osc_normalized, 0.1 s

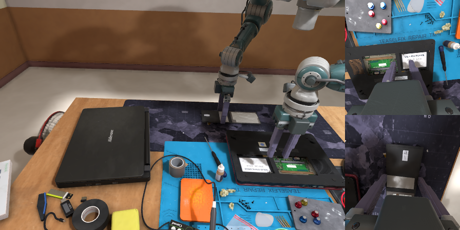R 92 -190 23, 0 0 -100, -67 -74 0, 72. L 205 85 99, 0 -2 -100, 73 -68 1, 28. Camera 702 230 524, -53 -62 -58, -77 64 2

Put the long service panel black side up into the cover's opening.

[0.018, 0.026, 0.040, 0.062, -0.026, 0.000, -0.55, 0.013, -0.002, 0.018, -0.065, -0.010, -0.019, -0.71]
